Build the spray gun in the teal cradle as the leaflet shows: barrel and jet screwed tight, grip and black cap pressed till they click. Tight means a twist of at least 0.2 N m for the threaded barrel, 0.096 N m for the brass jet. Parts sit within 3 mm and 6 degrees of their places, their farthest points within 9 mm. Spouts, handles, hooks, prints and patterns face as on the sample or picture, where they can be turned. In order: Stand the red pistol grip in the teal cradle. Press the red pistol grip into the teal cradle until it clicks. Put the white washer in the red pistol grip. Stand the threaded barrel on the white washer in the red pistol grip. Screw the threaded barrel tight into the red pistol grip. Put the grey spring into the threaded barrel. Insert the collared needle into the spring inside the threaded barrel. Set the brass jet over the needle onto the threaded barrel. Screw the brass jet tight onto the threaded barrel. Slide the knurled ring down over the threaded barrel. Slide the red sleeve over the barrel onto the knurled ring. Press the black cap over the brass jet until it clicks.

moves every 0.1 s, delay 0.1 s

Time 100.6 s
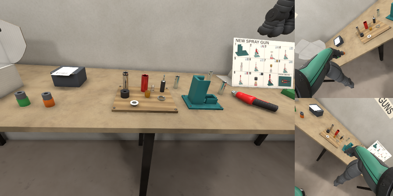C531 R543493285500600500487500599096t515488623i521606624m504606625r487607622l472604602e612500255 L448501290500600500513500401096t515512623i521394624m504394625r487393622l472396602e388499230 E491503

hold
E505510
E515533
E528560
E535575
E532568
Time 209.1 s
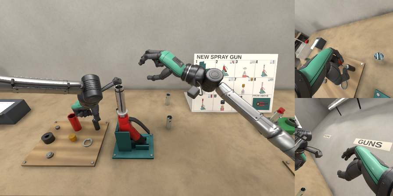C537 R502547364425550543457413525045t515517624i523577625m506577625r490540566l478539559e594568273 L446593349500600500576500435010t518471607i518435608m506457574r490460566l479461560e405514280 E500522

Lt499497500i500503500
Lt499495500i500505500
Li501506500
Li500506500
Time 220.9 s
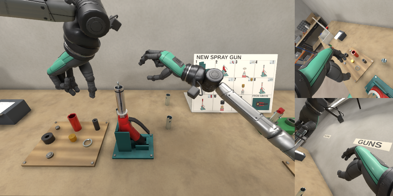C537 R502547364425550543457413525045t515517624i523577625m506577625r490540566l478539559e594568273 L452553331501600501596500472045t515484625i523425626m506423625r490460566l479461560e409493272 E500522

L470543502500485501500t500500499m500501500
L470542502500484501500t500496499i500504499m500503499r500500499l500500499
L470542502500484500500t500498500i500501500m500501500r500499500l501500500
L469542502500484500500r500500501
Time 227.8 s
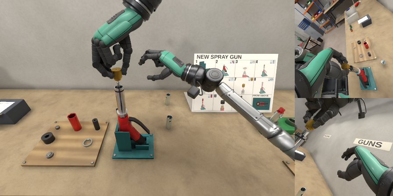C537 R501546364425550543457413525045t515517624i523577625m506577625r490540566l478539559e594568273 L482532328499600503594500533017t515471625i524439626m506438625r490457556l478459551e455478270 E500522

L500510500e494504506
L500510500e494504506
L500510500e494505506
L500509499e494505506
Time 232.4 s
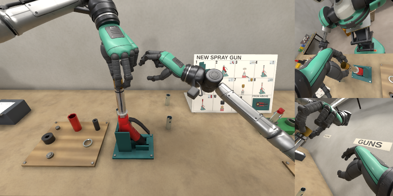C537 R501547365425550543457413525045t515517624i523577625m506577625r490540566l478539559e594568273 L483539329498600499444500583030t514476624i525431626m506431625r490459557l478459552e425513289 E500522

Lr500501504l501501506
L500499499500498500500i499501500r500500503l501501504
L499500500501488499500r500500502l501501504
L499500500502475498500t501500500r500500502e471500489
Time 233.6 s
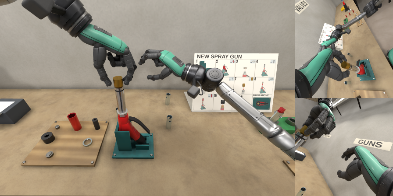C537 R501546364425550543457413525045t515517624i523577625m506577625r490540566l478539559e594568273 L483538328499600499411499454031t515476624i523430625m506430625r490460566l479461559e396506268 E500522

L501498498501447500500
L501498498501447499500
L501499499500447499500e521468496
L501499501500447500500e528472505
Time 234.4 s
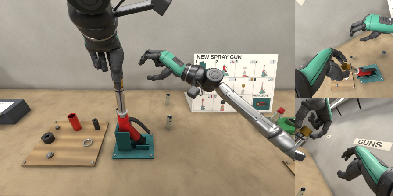C537 R501547364425550543457413525045t515517624i523577625m506577625r490540566l478539559e594568273 L482538328501600501541500409031t515476624i523430625m506430625r490460566l479461559e414486269 E500522

L501500499498447501500e550489516
L501501499499447501500
L501500499499447500500e547497512
L501500499499448500500t500497500i500502500m500503500
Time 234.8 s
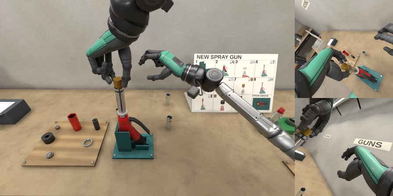C537 R501546364425550543457413525045t515517624i523577625m506577625r490540566l478539559e594568273 L483538328501600500596499471031t515476624i523430625m506430625r490460566l479461559e433483274 E500522

L501499499499456500500t500495500i500505500m500505500
L501500499500466500500t500495500e524505508
L500500500500480500500t500495500i500505500m500505500
L500499499500495500500t500496500i500505500m500505500
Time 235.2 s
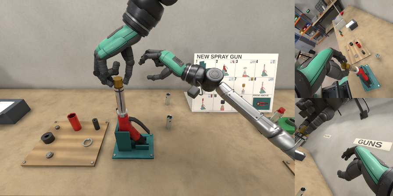C537 R501547364425550543457413525045t515517624i523577625m506577625r490540566l478539559e594568273 L483538328500600501599500511021t515471624i524435625m506435625r490460566l479461559e443485277 E500522

L500500499500512500500t500499500i500505500m500505500e496495496
L500500500500526500500t500497499i500502499m500501499
L500500500500539500500t500489497i499504498m500504498r500500498l500500498
L500500500500548500500t501482494i499507497m500506496r500500497l501500497e466493487
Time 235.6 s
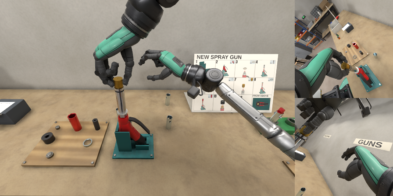C537 R501547364425550543457413525045t515517624i523577625m506577625r490540566l478539559e594568273 L483538328501600500598499479019t515470624i524436625m506437625r490460565l478461559e438483275 E500522

L499499500501552500500t501482494i499508498m500507497
L499499500501552500500t501482494i499509498m500508497r500500497l501499497
L498499501501552500500r500500497e453508486
L498499501500552501500l500500498
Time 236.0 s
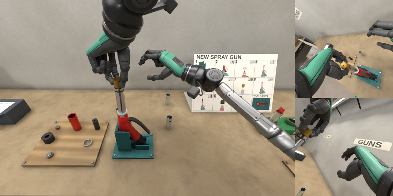C537 R501546364425550543457413525045t515517624i523577625m506577625r490540566l478539559e594568274 L483539328500600500558500418017t515469624i524438625m506437625r490460561l479460555e420483270 E500522

L499499501500553500500r500500497l500500498
L498500501500553500500e454526489
L498500501501552499500r500499497l500499498
L498500502500552500500
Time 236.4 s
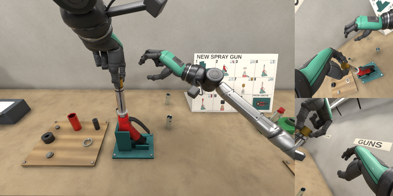C537 R501546364425550543457413525045t515517624i523577625m506577625r490540566l478539559e594568274 L483538328500600500486500401017t516469624i524438625m506438625r490460559l479460553e402493265 E500522

L498500502500552500500
L498501502500552500500i498508497r500499499l500499498e484528503
L498501503499552499500
L499501503499553499500
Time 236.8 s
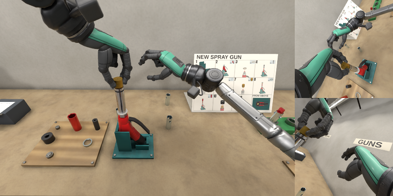C537 R502547364425550543457413525045t515517624i523577625m506577625r490540566l478539559e594568274 L483538328499600501422500437017t517469624i524437625m506438625r490459557l478459551e395505267 E500522

L499501502499553499500r499499499
L499502502499553500500e520514526
L500502502499553500500
L500502501499553500500t498484495i498510497r500499499
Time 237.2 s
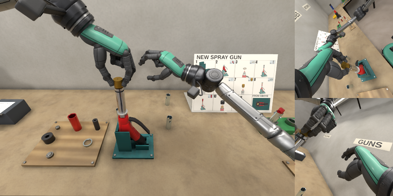C537 R501547364425550543457413525045t515517624i523577625m506577625r490540566l478539559e594568274 L483538328499600501400499508016t517468624i524436625m506437625r490458556l478458551e402512277 E500522

L500502501498553500500e541506530
L500502501498552500500
L501502500499545500500
L501502500499535501500
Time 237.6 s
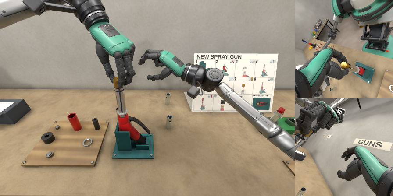C537 R501546364425550543457413525045t515517624i523577625m506577625r490540566l478539559e594568273 L483538328501600501434500575017t516468624i523436625m506437625r490457556l478458551e418514287 E500522

L500501500499520501500
L500501500498508501500
hold
hold
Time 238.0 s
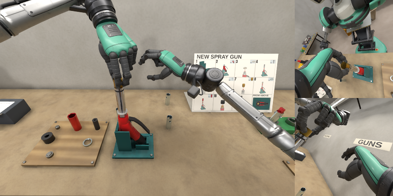C537 R501546364425550543457413525045t515517624i523577625m506577625r490540566l478539559e594568273 L483538328501600500444500583017t516468624i523436625m506437625r490457556l478458551e423514289 E500522

Lt499488496i499508498m500506498
Lt500496499i500503499m500502499
Lt500501500i500499500m500499500
Lt500501500i500498500m500499500
Lt500502500i500498500m500498500
Lt500502500i500498500m500498500
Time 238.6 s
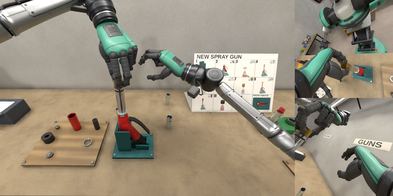C537 R501546364425550543457413525045t515517624i523577625m506577625r490540566l478539559e594568273 L483538328500600500444500583021t516470624i524434625m506435625r490457556l478458551e424514289 E500522

Lt500505500i500495500m500495500r500501501l500501501
Lt499505500i500496500r500501502
Li500498500r500501505l500501504
Lr500501504l501501504
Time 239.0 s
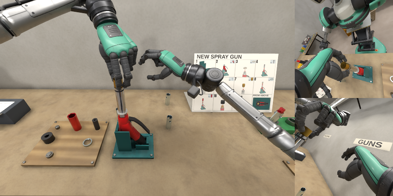C537 R501546364425550543457413525045t515517624i523577625m506577625r490540566l478539559e594568273 L483538328500600500444500583030t515475624i524430625m506430625r490458558l478460552e424514289 E500522

L500500499500498500500r500501507l501501506
L500500499501487500500e486496494
L500500500501474500500r500501505l500500503
L499499500500461500500r500500502l500500502
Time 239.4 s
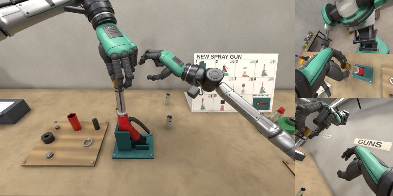C537 R502547364425550543457413525045t515517624i523577625m506577625r490540566l478539559e594568273 L483539328500600501430499571031t515476624i524430625m506430625r490460565l479461558e418514287 E500522

L499499500500453500500e458499477
L499498500500448499500
L499499500500447499500e461492469
L499498499500447499500
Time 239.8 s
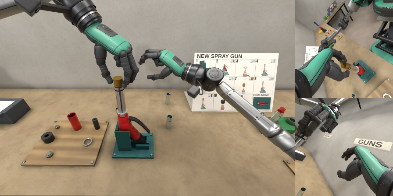C537 R501546364425550543456413525045t515517624i523577625m506577625r490540566l478539559e594568273 L483538328499600500400499509031t515476624i524430625m506430625r490460566l478461559e402512277 E500522

L500498499501447499500
L500499499501447500500e483482474
L500498499501447500500
L501498499500447499500e501473484
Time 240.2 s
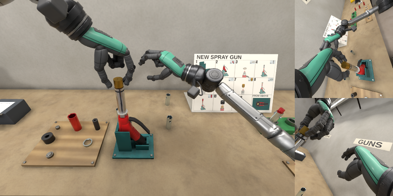C537 R502547364425550543457413525045t515517624i523577625m506577625r490540566l478539559e594568273 L483539328499600500422499438031t515476624i524430625m506430625r490460566l478461559e395505267 E500522

L501499499500447499500
L501498499500447500500e520468497
L502498500500447500500
L501499500500447500500
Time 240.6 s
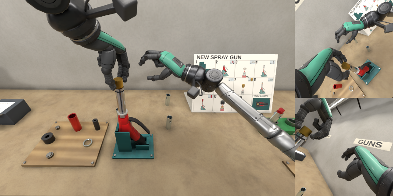C537 R501547364425550543457413525045t515517624i523577625m506577625r490540566l478539559e594568273 L483539328501600499485500401031t515476624i524430625m506430625r490460566l478461559e402493265 E500522

L501499500500447500500e541478515
L501500499500447501500
L501500499499447501500
L501500499499446501500e551486513
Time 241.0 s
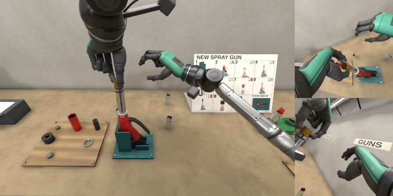C537 R501547364425550543457413525045t515517624i523577625m506577625r490540566l478539559e594568273 L483539329501600500557500418031t515476624i524430625m506430625r490460566l478461559e419486271 E500522

L502500498499446500500e552489510
L502499498499447500500
L501500499499449500500t500498500i500503500m501502500e541504513
L500500500499456500500t500496500i500505500m501505500
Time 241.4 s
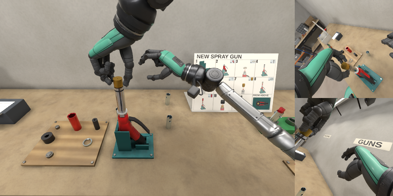C537 R501546364425550543457413525045t515517624i523577625m506577625r490540566l478539559e594568273 L483538328501600500598499480030t515476624i524431625m506430625r490460566l478461559e437483275 E500522

L500500500499466501500i500505500
L500500499500480500500t500496500i500505500m500505500e513503504
L500500499500495500500t500497500i500505500m500505500
L500499499500512500500t500497500i500501500m500505500
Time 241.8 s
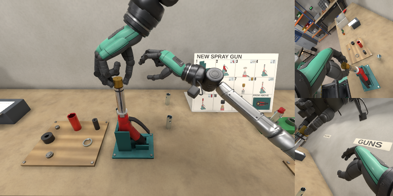C537 R501546364425550543457413525045t515517624i523577625m506577625r490540566l478539559e594568273 L483538328500600500599500512020t515471624i524436626m507436625r490460566l478461559e444485277 E500522

L500500500500526500500t499500500i500501500m500501500
L500500500500539500500t500493498i499504498m499503498r500500499l500500499
L500499500500548500500t501487496i498508497m499506497r500500497l501500497e467492486
L500499500500552500500
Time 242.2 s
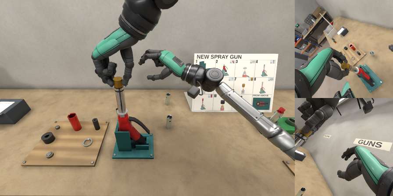C537 R501546364425550543457413525045t515517624i523577625m506577625r490540566l478539559e594568273 L483539328500600500592500462018t515470624i524437625m506437625r490460565l478461558e434482274 E500522

L500499500501552500500t501486496i499508498r500500497
L499499500501552500500t501485495m500507497r500500497l501500498e452507486
L499499500501553500500t501484495i499509498l500500498
L499499500500553500500t501483495r500500497l500500498
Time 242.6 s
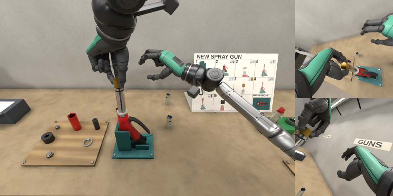C537 R501546364425550543457413525045t515517624i523577625m506577625r490540566l478539559e594568273 L483539328500600500541500409017t515470624i524438625m506438625r490460561l479460555e415485268 E500522

L499499501500552500500r500500497l500500498e455526489
L499499501500552500500
L498500501500552500500r500499497l500499498
L498500501500552500500e475530498
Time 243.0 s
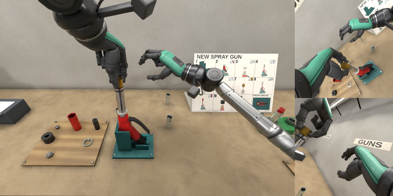C537 R501546364425550543457413525045t515517624i523577625m506577625r490540566l478539559e594568273 L483539328500600500467500405017t516470624i524438626m506438625r490460558l479460553e399497265 E500522

L498500502500552500500
L498501502499553500500
L498501502499553499500t499484495i498509497r499499499l500499499
L499501502499553499500e511518521
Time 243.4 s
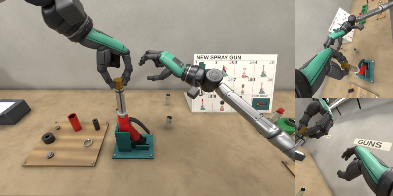C537 R501547365425550543457413525045t515517624i523577625m506577625r490540566l478539559e594568274 L483539328499600501412500453017t517469624i524437626m506438625r490459557l478459552e395509269 E500522

L499502501499553500500
L500502501499553500500i498511496r500498499
L500502501498553500500
L500502501498553500500e542506531
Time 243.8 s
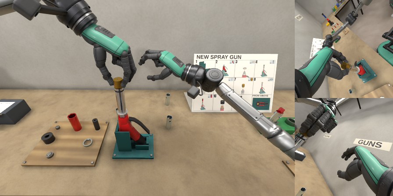C537 R501547364425550543457413525045t515517624i523577625m506577625r490540566l478539559e594568274 L483538328500600501403500526017t516469624i524437626m506437625r490457556l478458551e405514280 E500522

L500502500499552501500
L500502500499545501500
L500501500499535501500e535500516
L500501500498521501500
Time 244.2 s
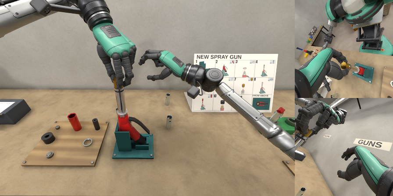C537 R501546364425550543457413525045t515517624i523577625m506577625r490540566l478539559e594568273 L483538328501600501438500578017t515469624i524437625m506437625r490457556l478459551e421514288 E500522

hold
hold
hold
Lt499489497i499508498m500506498
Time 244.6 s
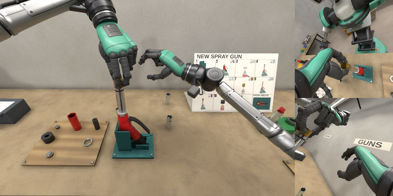C537 R501546364425550543457413525045t515517624i523577625m506577625r490540566l478539559e594568274 L483538328501600500443500582017t515469624i524437625m506437625r490457556l478459551e423514289 E500522

Lt500496499i500503499m500502499
Lt500501500i500499500m500499500
Lt500501500i500498500m500499500
Lt500502500i499498500m500498500
Lt500502500i500498500m500498500
Lt500504500i500496500m500496500
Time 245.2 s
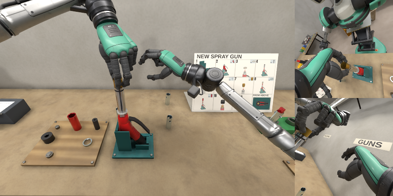C537 R501546364425550543457413525045t515517624i523577625m506577625r490540566l478539559e594568273 L483538328500600500443500582021t515471624i524434625m506435625r490457556l478459551e423514289 E500522

Lm500496500
Lr500501502l500501501
Lt500502500r500504504l501503503
L500500500500498500500r500501505l501502505
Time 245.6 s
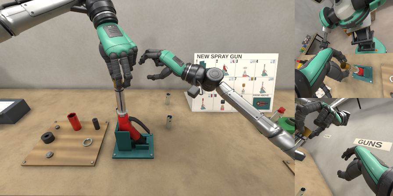C537 R501546364425550543457413525045t515517624i523577625m506577625r490540566l478539559e594568273 L483538328500600500443500582029t515475624i524431625m506431625r490457556l478459551e423514289 E500522

L500500500501488500500r500501503
L500500500501475500500r500500506l500500502e475498489
L499499499500461500500l500499503
L499498499500452499500r500501505e457496476
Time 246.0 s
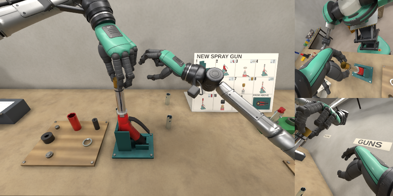C537 R501546364425550543457413525045t515517624i523577625m506577625r490540566l478539559e594568273 L483539328499600500425499567030t515476624i524431625m506431625r490460563l478461556e415514285 E500522

L499499500500448499500r500500502l500500503
L499499500500447499500
L499499500500447500500e467489468
L500498500501447500500l501500501
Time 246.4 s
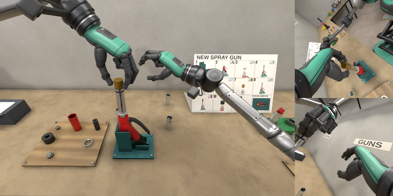C537 R502547364425550543457413525045t515517624i523577625m506577625r490540566l478539559e594568273 L483539328499600499401499490030t515476624i524431625m506431625r490460566l478461559e399511274 E500522

L500498499501447499500
L501497499501447499500e491478478
L501498499500447499500
L501498499500447500500
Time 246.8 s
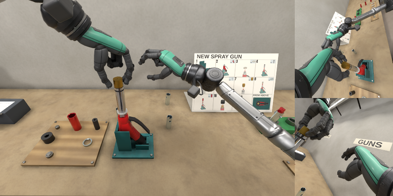C537 R502546364425550543456413525045t515517624i523577625m506577625r490540566l478539559e594568273 L483539328500600500428500431030t515476624i524431625m506431625r490460566l479461560e395502265 E500522

L501500499500447500500e520469497
L502499500500447500500
L501499500500447500500
L501498500500447501500e540478515
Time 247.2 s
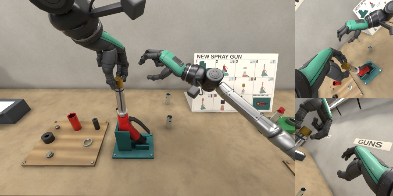C537 R501546364425550543457413525045t515517624i523577625m506577625r490540566l478539559e594568273 L483538328501600500495500400030t515476624i524431625m506431625r490460566l479461560e405490266 E500522

L501499499500447501500
L501500499499446501500
L501500499499446500500e551485513
L501500499499447500500e551488510
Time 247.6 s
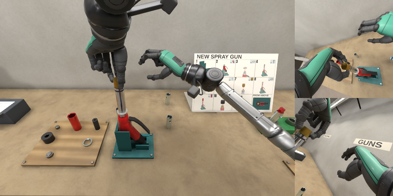C537 R501546364425550543457413525045t515517624i523577625m506577625r490540566l478539559e594568273 L483539328501600500565500424030t515476624i524431625m506431625r490460566l479461560e424484272 E500522

L501499498499447501500
L501500498499449501500t500498500i500503500m501502500
L501500500499456500500t500496500i500505500m501504500e532507512
L500501500500466500500i500505500m500504500
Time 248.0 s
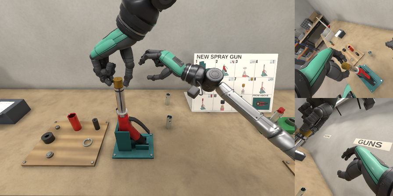C537 R501546364425550543457413525045t515517624i523577625m506577625r490540566l478539559e594568273 L483538328500600500599500487028t515475624i524432625m506432625r490460566l479461560e440484276 E500522

L500500499500480500500t500497500i500505500m500504500
L500500499500495500500t500497500i500505500m500504500
L500500500500512500500i500501500m500504501e496495495
L500500500500526500500t500501500m500502500
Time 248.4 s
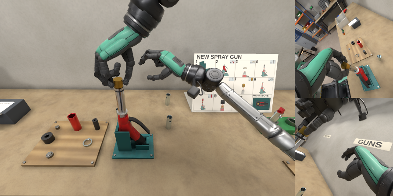C537 R501546364425550543457413525045t515517624i523577625m506577625r490540566l478539559e594568273 L483539328500600500600500505020t515471624i524437626m506436625r490460566l479461560e443485277 E500522

L500499499500539500500t501495499i499505499m500502499l500500499
L500499500500548500500t501489497i499508498m500504497r500500497l500500497e466493487
L500499500500552500500t501486496i499509497m500505497
L500499500501552500500t501486496i499509497m500506497r500500497
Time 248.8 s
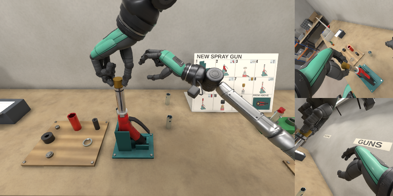C537 R501546364425550543457413525045t515517624i523577625m506577625r490540566l478539559e594568273 L483539328500600500588500453018t515471624i524437626m506437625r490460564l479461558e430482272 E500522

L500499500501552500500t501484495i498509497m499507497r500500497l501499498e453507486
L499499500500552500500i498509497l501499498
L499499500500553500500r500500497l501499498
L499499501500553500500t502484495r500500497l500500498e455526489
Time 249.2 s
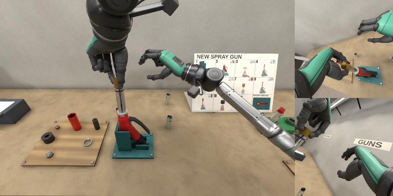C537 R501546364425550543457413525045t515517624i523577625m506577625r490540566l478539559e594568273 L483539328500600500532500405017t515470624i524438625m506438624r490460561l479460555e410488268 E500522

L498499501500552500500
L499500501500552500500r500499497l500500498
L499500501500552500500e475530498
L498500501500552499500
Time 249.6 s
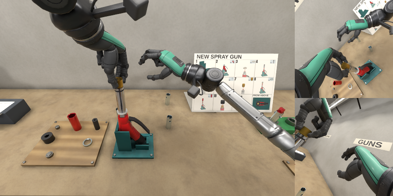C537 R502546364425550543457413525045t515517624i523577625m506577625r490540566l478539559e594568273 L483539328499600500459500409017t515470624i524438625m505438624r491459558l479460553e397500265 E500522

L498501501500552499500i498510497r499499499l500499498
L499501502499553500500
L499501502499553500500e511518521
L499502501499553500500t499485495r500499499
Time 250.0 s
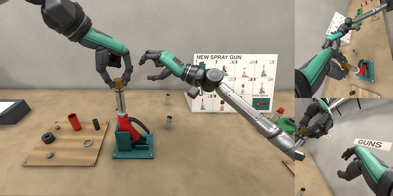C537 R501547364425550543457413525045t515517624i523577625m506577625r490540566l478539559e594568274 L483539328499600501408500462017t516470624i524437626m505438624r490458557l478459551e397510271 E500522

L500502501499553500500
L500502501498553500500e535509531
L500502500498554500500
L500502500499552501500
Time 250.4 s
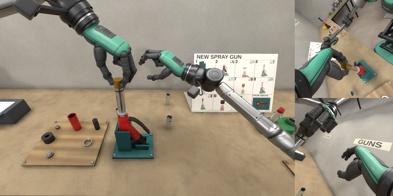C537 R501547364425550543457413525045t515517624i523577625m506577625r490540566l478539559e594568274 L483539328500600501406500535017t516469623i524437626m505438624r490458556l478459551e409514283 E500522

L500502500498545501500e542500521
L500501500498535501500
L500501500499521501500
hold
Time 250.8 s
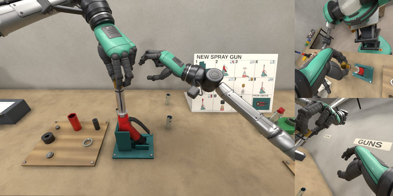C537 R501547364425550543457413525045t515517624i523577625m506577625r490540566l478539559e594568273 L483538328501600501441500581017t515469623i524437626m505438624r490458556l478459551e422514289 E500522

hold
hold
Lt500489497i499509497m501505498
Lt500496499i500503499m500502499
